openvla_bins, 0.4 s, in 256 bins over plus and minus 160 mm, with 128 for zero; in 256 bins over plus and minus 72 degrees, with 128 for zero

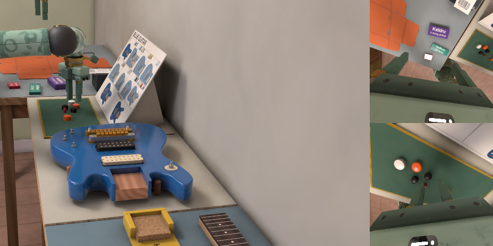R -399 -92 1851, -7 94 33, 82 24 -52, 34. L -586 -444 2098, -7 94 34, 47 33 -82, 110. Base. Camera 627, 7 -94 -34

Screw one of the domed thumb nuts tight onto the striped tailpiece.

124 136 136 128 126 127 79 128 128 128 128 128 128 255 128 128 128
